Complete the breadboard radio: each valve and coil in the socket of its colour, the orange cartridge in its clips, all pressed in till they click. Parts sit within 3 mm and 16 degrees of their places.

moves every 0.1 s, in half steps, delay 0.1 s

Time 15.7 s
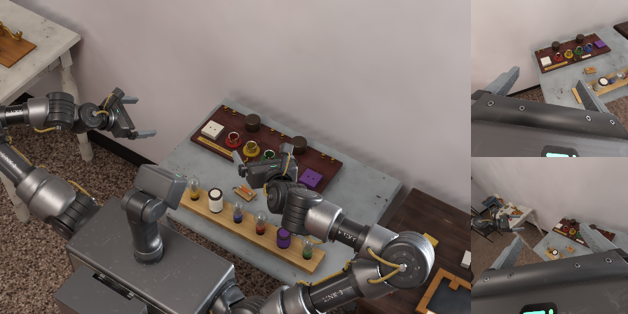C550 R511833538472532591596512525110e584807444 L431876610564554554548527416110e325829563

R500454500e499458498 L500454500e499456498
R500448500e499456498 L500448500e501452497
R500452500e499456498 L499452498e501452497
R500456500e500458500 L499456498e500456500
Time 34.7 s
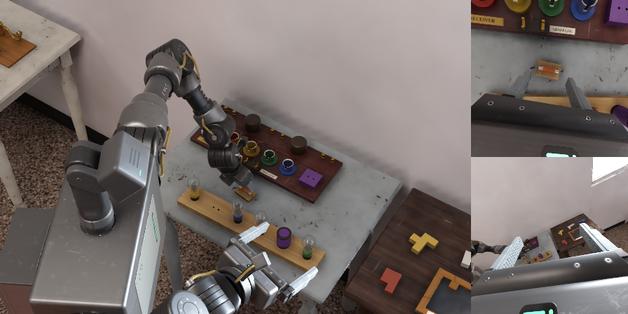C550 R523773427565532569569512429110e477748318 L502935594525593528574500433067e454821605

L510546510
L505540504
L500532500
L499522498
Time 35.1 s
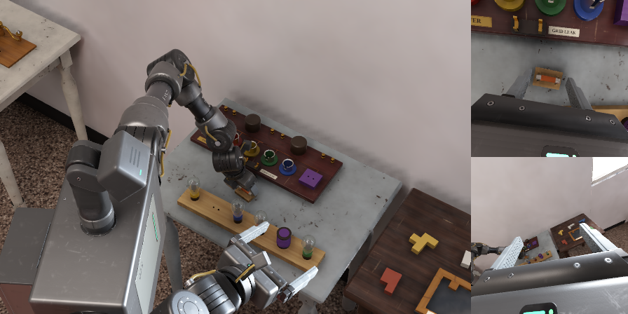C550 R523773428565532569569512429110e477748318 L505945596526593527573500432067e454830602

L500512500
L500504500
hold
L500498500500500500476
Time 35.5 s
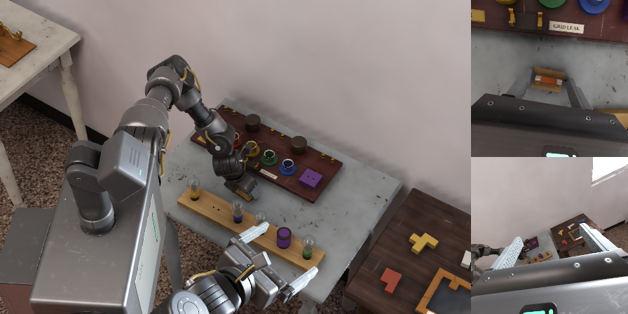C550 R523773428565532569569512429110e477748318 L505947596526593527573500432067e454832602

hold
hold
hold
hold
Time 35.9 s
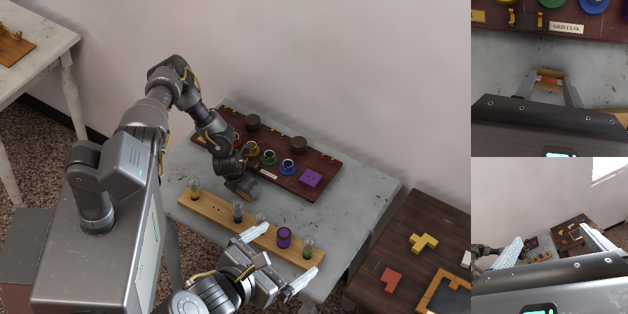C550 R523773428565532569569512429110e477748318 L505947596526593527573499432049e454832602

hold
L500500500500500500493
L500500500500500500504
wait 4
L499474503
L501448512500498500500
L506434542500490500500
L512438571500484500500
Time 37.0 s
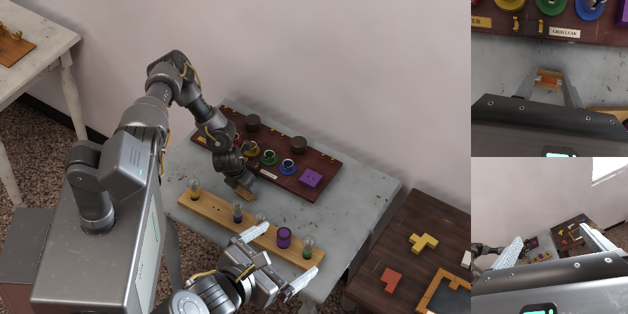C550 R523773428565532569569512429110e477748318 L505940598525593527574499433049e454823604

L518460594500482500500
L520486600500484500500
L513514576500490500500
L509526545
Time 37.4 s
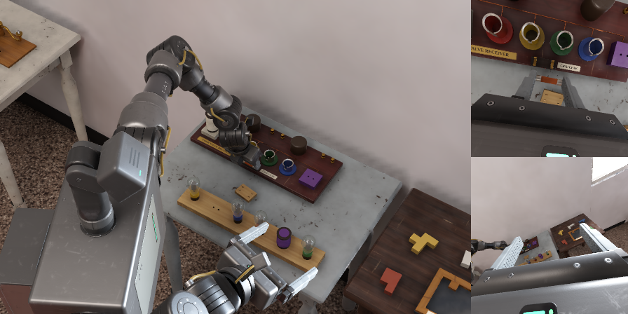C550 R523773427565532569569512429110e477748318 L508934617522593530582499442049e455819605

L503520515500498500500
L501506504
hold
hold
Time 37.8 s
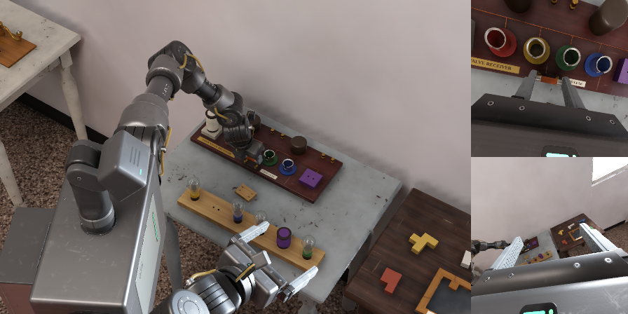C550 R523773428565532569569512429110e477748318 L509937621522593530583499444049e455822604

L499510498
L500518500
L500520500
L502514499
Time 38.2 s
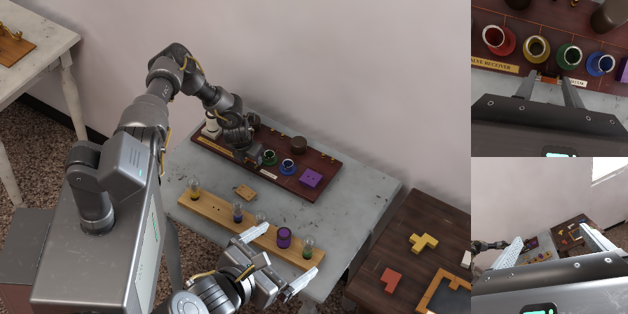C550 R523773428565532569569512429110e477748318 L509939621521593530583499444049e455824604

L501516497
L499522498
L499528498
L499530498
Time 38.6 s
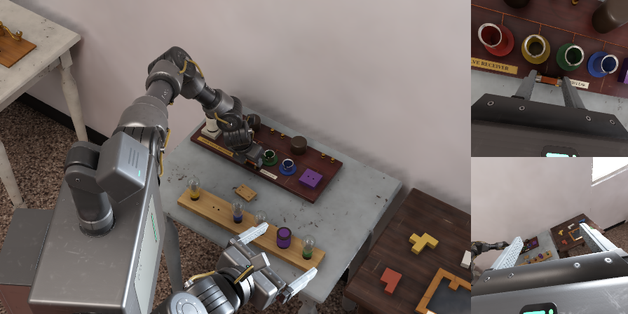C550 R522773427565532569569512429110e477748318 L509941621522592531583499444049e455827603

L499528498
L499520498
L499508498
L499498498
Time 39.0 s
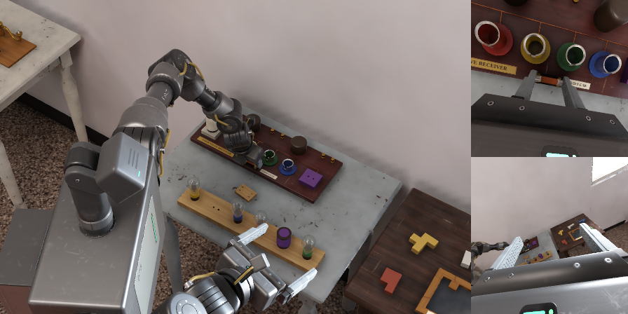C550 R522773427565532569569512429110e477748318 L509942621522592531583500444049e456828603

L499494498
hold
hold
hold
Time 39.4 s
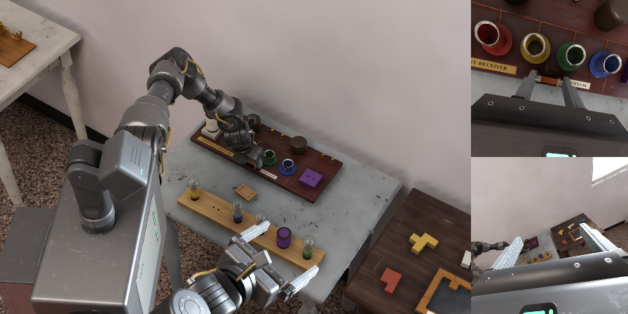C550 R523773428565532569569512429110e477748318 L509942621521593530582499443049e456827603

L499498498
hold
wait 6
L500498500500500500517
hold
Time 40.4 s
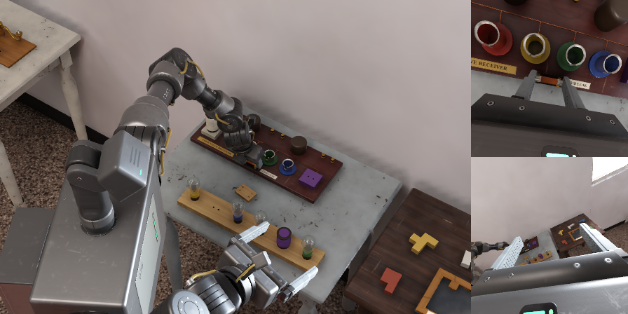C550 R523773428565532569569512429110e477748318 L509942621521593530582499443049e455827603

hold
L499500498
hold
L494484492
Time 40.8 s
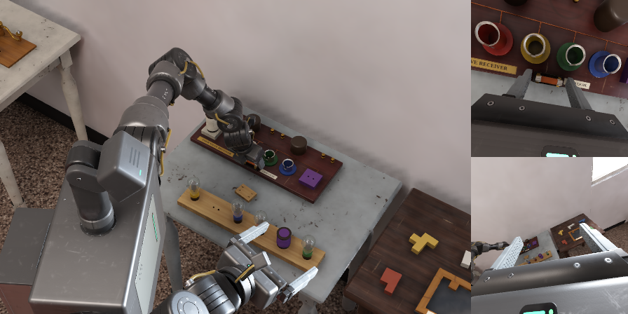C550 R523773428565532569569512429110e477748318 L509942621522593530583499443066e455827603

L488456479500500500493
L487438460502512499500
L489436437503532498500
L494446420505550497500
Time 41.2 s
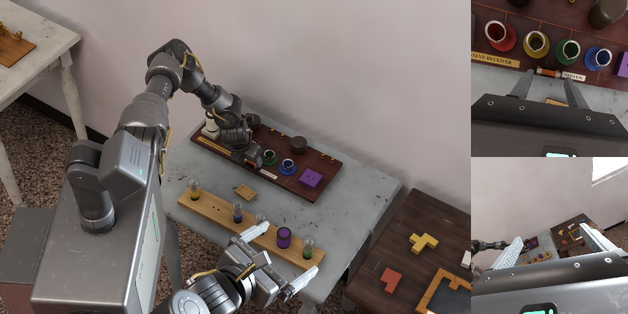C550 R523773428565532569569512429110e477748318 L507934616523593530581499441059e455819605

L502458407504562495500
L509470400504568492500
L513476397504570492500
L513478395502570492500
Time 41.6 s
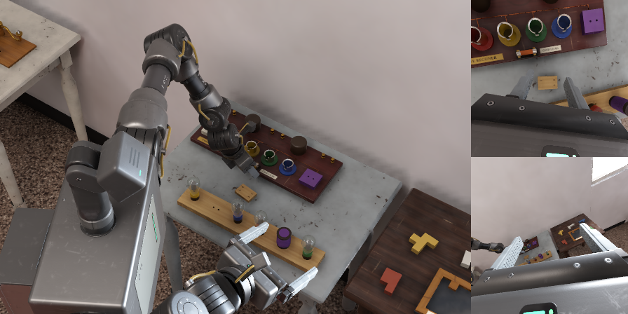C550 R523773427565532569569512429110e477748318 L508924595539590519544500410059e454808607

L510478394502570492500
L509480402502560492500
L508482415501542494500
L506488441498524497500
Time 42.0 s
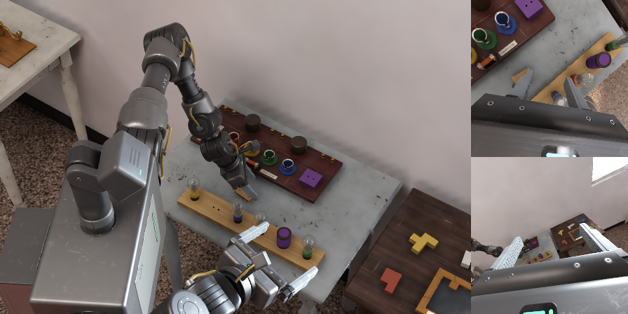C550 R523773428565532569569512429110e477748318 L510920574548588500500501400059e454809607

L502496474499510498500
hold
hold
hold
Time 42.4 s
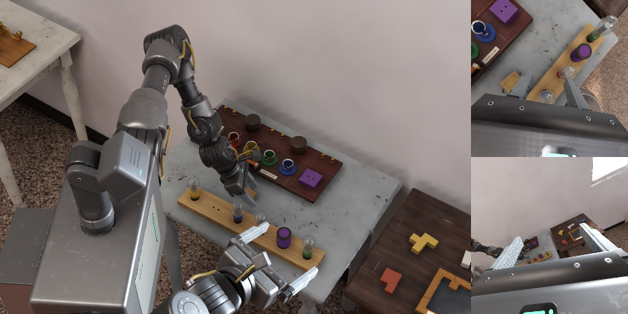C550 R523773428565532569569512429110e477748318 L510919568549587497492500400059e453809607

hold
L488492486500488500500
L475484474500476500500
L466482468500458500500
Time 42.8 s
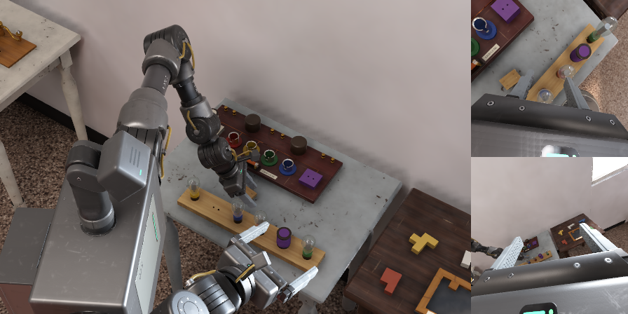C550 R523773428565532569569512429110e477748318 L508917566549587501501500400059e453810607

L465484466500444500500
L462490465500438500500
L464498469500440500500
L469514472500450500500
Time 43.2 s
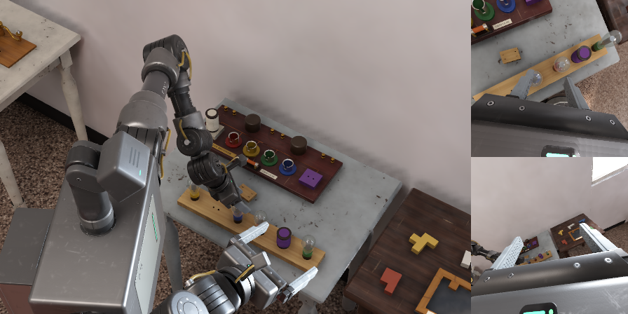C550 R523773427565532569569512429110e477748318 L500915559544587520542500409059e452821605

L479528480500466500500
L488524489500482500500
hold
L497500499
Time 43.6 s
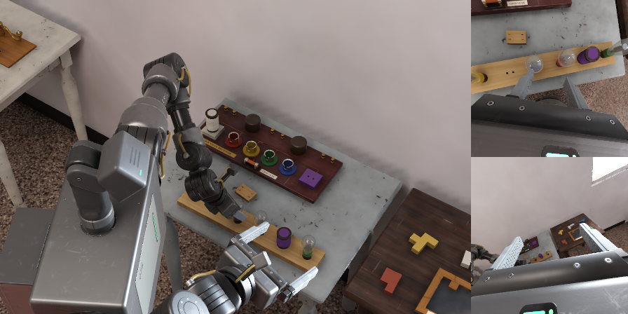C550 R523773428565532569569512429110e477748318 L497919556541587527556500417059e451831603

hold
hold
L519498492500510500500e529492500
L537496487500518500500e548492496
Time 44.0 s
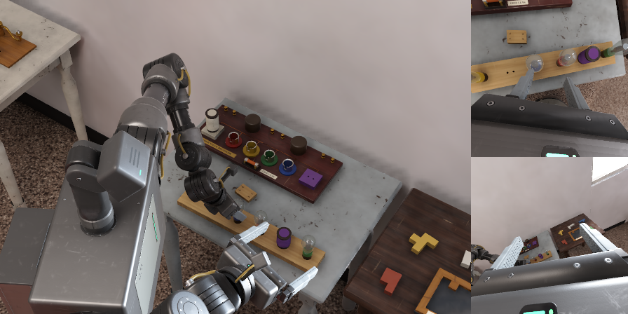C550 R523773428565532569569512429110e477748318 L498919555541587526554500416059e453830603

L550492485500524500500
L563492479501542502500
L579488471502560499500
L586484466501570497500
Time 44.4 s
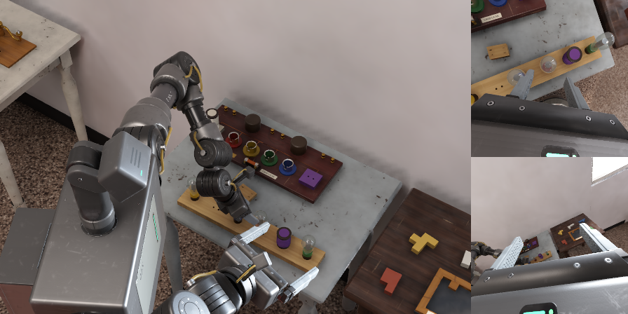C550 R523773427565532569569512429110e477748318 L512917550547587513527500404059e459829602

L587482465499572498500
L589484464499572498500
L590486461499572498500
L585492462499572498500
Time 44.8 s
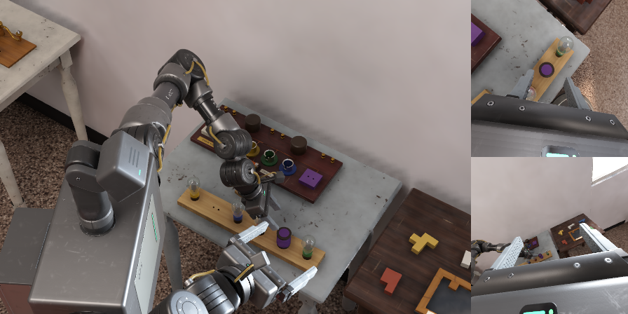C550 R523773428565532569569512429110e477748318 L530914543548587488475500403059e463828601

L580500465499568498500
L561520473499554498500
L541534482500534500500
L518526490500516500500
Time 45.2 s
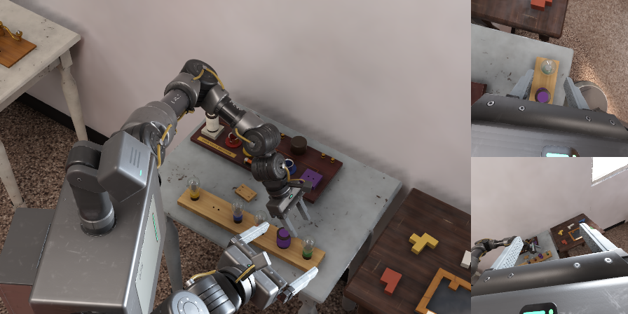C550 R523773428565532569569512429110e477748318 L544918537540586470439500420059e472835597

L505508497
hold
L498500501500500500500
hold
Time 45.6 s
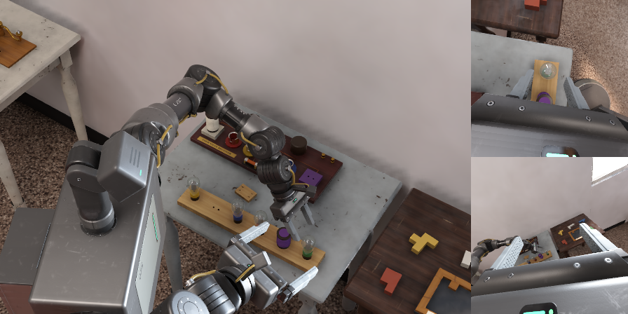C550 R523773428565532569569512429110e477748318 L544919537540586469438500422059e472836596

hold
L512510492
L520520484
L524536482
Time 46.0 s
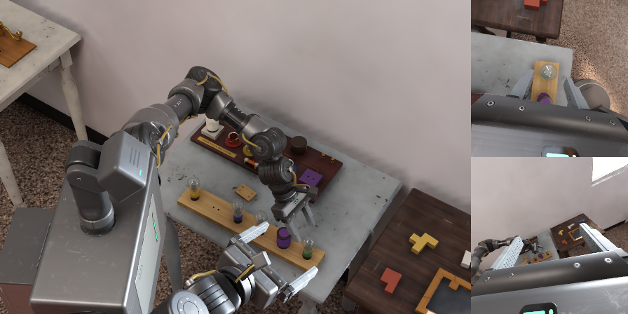C550 R523773428565532569569512429110e477748318 L546920536539586468438500422059e473837595

L520546484
L510548490
L503542498
L499532503
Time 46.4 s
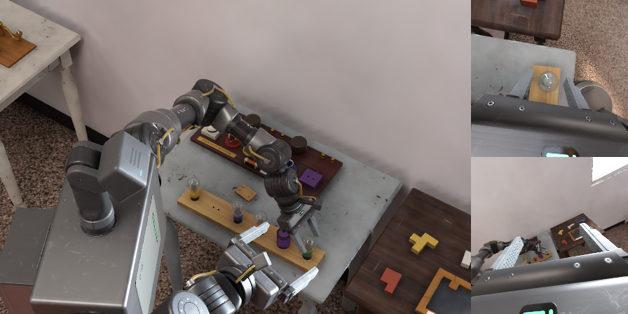C550 R523773427565532569569512429110e477748318 L549931533539586468438500422059e476845590

L498522501
L500510500
hold
hold
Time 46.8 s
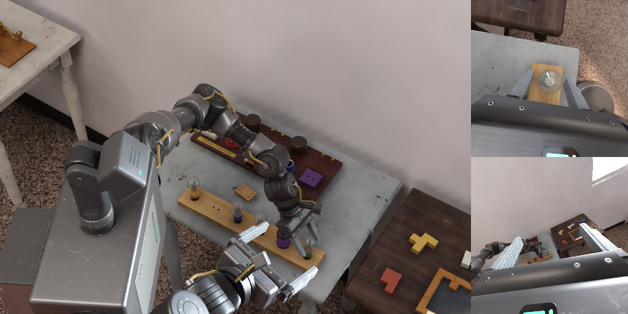C550 R523773428565532569569512429110e477748318 L549934533539586468438500422059e476847589

L500498500500500500476
hold
hold
L500500500
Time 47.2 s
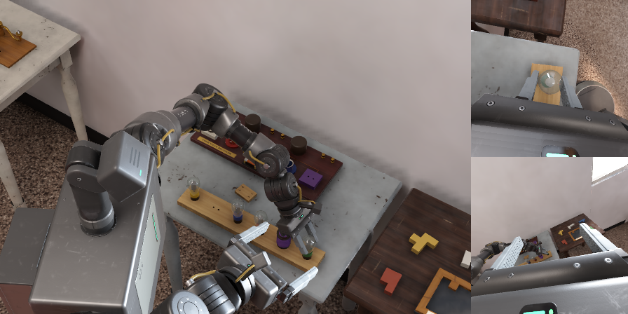C550 R523773428565532569569512429110e477748318 L549933533539586468438500422040e476847589

hold
hold
L500474500500500500495
L497448507500496500500
L495440532500476500500
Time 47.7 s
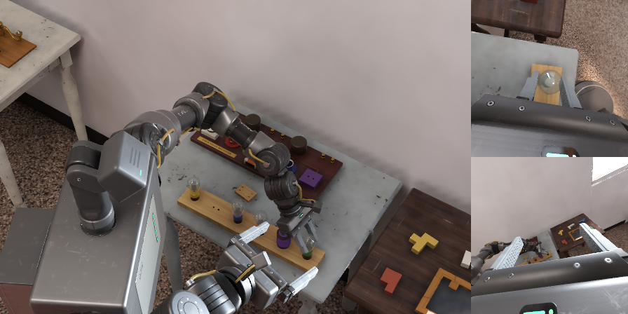C550 R523773428565532569569512429110e477748318 L549928534540586469439500421040e476844591

L489450556500456500500
L484464576500442500500
L482478584500434500500
L481488590500430500500
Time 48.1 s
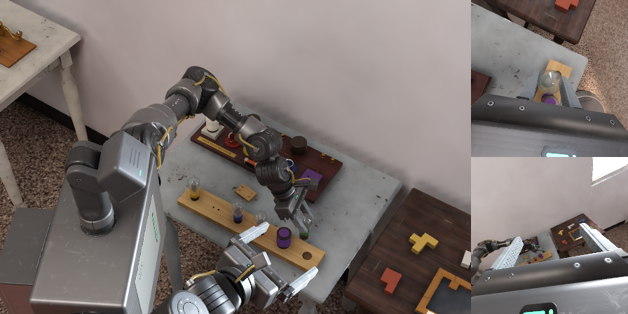C550 R523773428565532569569512429110e477748318 L546920548548586486473500404040e469836597

L481492593500430500500
L478496592500430500500
L477496591500430500500
L475494592500428500500
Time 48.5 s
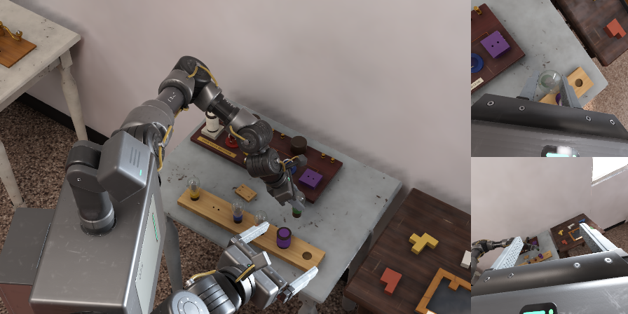C550 R523773428565532569569512429110e477748318 L542919565550586509518499402040e465832600

L475494592501430502500
L474496593501430502500
L474494590501428502500
L471494590501428502500
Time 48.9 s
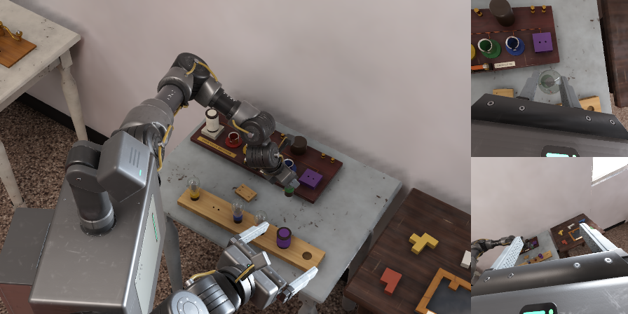C550 R523773428565532569569512429110e477748318 L536918587537586534569500427040e465830600

L472494587501428502500
L470496588501430502500
L471496585500430500500
L470496583500428500500
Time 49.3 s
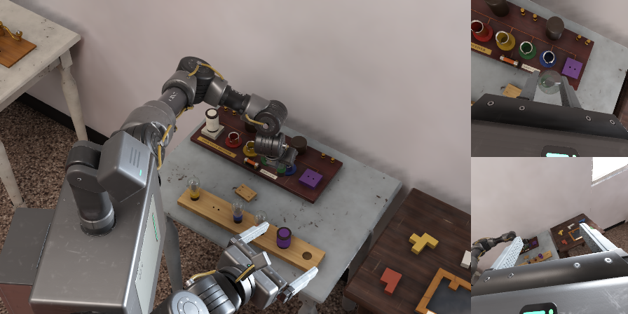C550 R523773428565532569569512429110e477748318 L530916606516586548595499470040e469832599

L468496582501428502500e535502488
L471500578501434502500e540494487
L473506574501442502500e535496488
L480518557500462500500
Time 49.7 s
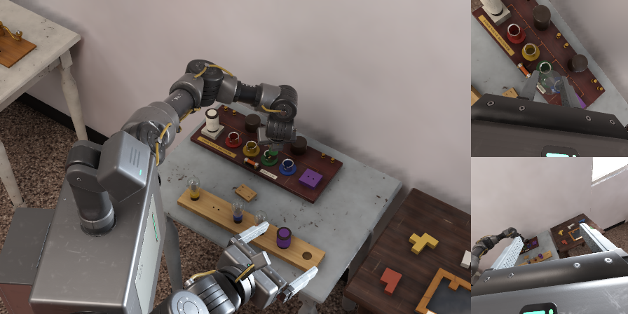C550 R523773428565532569569512429110e477748318 L524917623491586550598500518040e476832596

L489526537500482500500
L493518519
L496506505
L499500498
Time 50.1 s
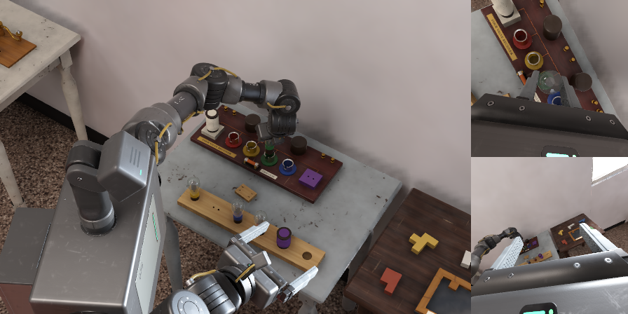C550 R523773428565532569569512429110e477748318 L522920628487586549597500526040e477834595

hold
hold
hold
L500508500
L500516500
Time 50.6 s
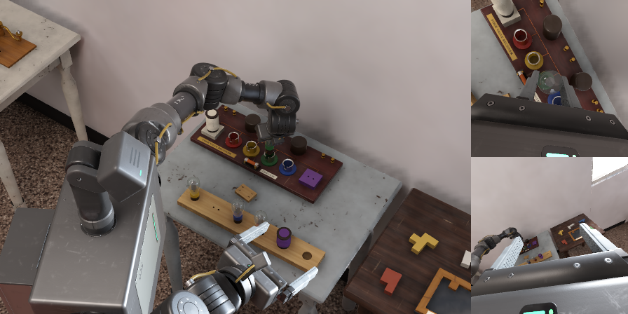C550 R523773428565532569569512429110e477748318 L522920628487586549597500526040e477834595

L500522500
L502526499
L502524499
L500520500
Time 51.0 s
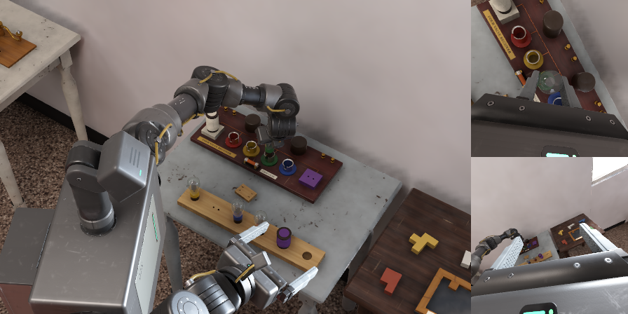C550 R523773428565532569569512429110e477748318 L522925628487586549597500526040e478836594

L500514500
L500510500
L499504498
hold
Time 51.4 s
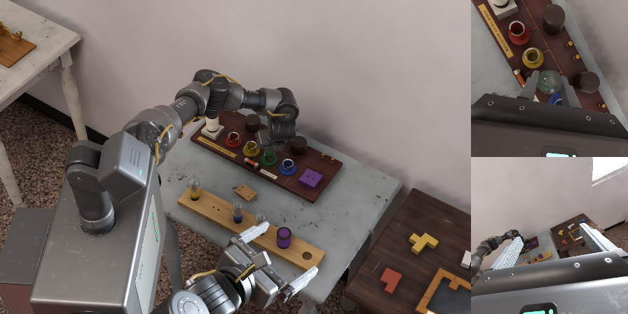C550 R523773428565532569569512429110e477748318 L522928628487586549597500526040e478838593

hold
L500502500
L500504500
L500510500
L500516500
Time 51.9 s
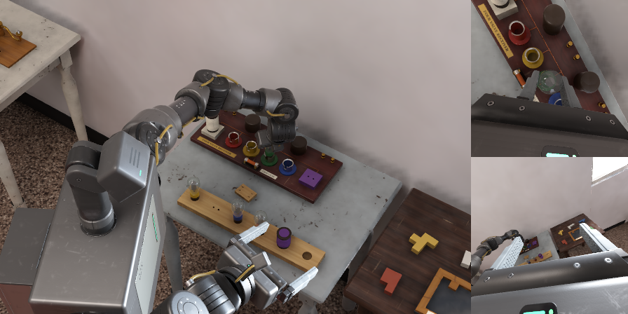C550 R523773427565532569569512429110e477748318 L522928628487586549597500526040e478838593

L500524500
L500528500
L500530500
L500528500
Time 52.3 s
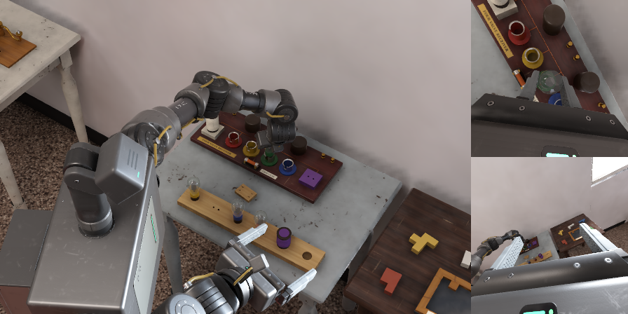C550 R522773426565531569569512429110e477748318 L522928628487585550597499526040e479838592

L500514500
L500500500
L500498500
hold
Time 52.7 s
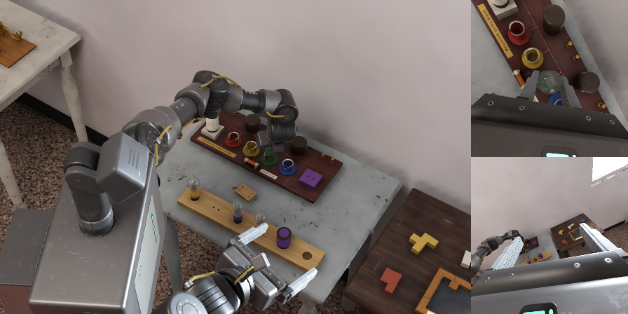C550 R523773428565532569569512429110e477748318 L522928628487586550597499526040e478838593

L500496500
hold
L500500500500500500500
hold
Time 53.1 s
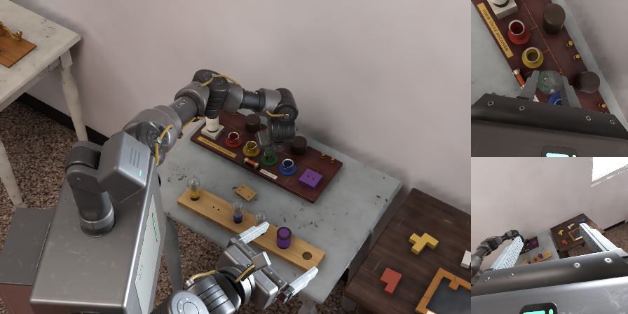C550 R523773428565532569569512429110e477748318 L522928628488586549597499526040e478838593

hold
hold
L500500500500500500519
hold
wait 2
